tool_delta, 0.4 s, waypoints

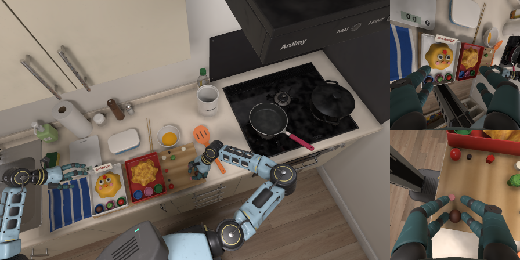R -61 1137 326, -45 87 -23, -46 0 89, 19, tips 18 -17 131, 19 18 131, -19 19 132, -19 -19 132. L -560 951 268, 47 85 24, 75 -53 39, 86, tips 19 51 131, 19 -51 131, -19 -51 131, -19 51 131. Base. Camera 2061, -5 89 45, 100 5 0

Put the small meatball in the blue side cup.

R514500477500500500499t500500500i500500500m500495499r500505499 L500500500500500500501t500500500i500499500m500500500r500500500 B500500500
